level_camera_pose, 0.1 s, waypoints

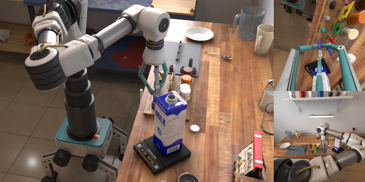R 66 765 924, 3 100 -1, 92 -3 -38, 4, tips 0 -8 198, 8 5 199, -7 4 199. Base. Camera 1770, 0 63 77, 100 0 0
R516691481503600499592497462004t500500500i500500500m500500500 B500500500

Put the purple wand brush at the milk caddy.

R516692481503600499592497462011t500515494i480487491m521488490
